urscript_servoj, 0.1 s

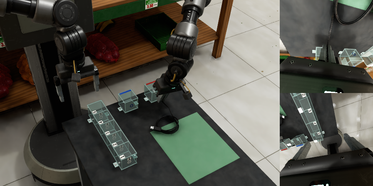R joints 120 -2 -113 102 -60 25 -165, 457 3 187, 0 0 -100, 0 -100 0, 110. L joints 99 43 -122 97 -64 22 144, 465 319 33, -27 -18 -95, 4 -98 17, 3. Torso joints 694. Camera 1244 -158 909, -66 32 -68, 43 90 1
servoj([2.1002, -0.0344, -1.9770, 1.7847, -1.0455, 0.4306, -2.8879]) # right
rq_move(0) # right
servoj([1.7284, 0.7441, -2.1316, 1.6996, -1.1244, 0.3864, 2.5170]) # left
rq_move(249) # left
set_torso([0.694])

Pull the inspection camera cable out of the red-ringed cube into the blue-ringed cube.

servoj([2.0997, -0.0342, -1.9776, 1.7838, -1.0453, 0.4309, -2.8890]) # right
servoj([1.7270, 0.7240, -2.1345, 1.6483, -1.1309, 0.4093, 2.4881]) # left
rq_move(255) # left
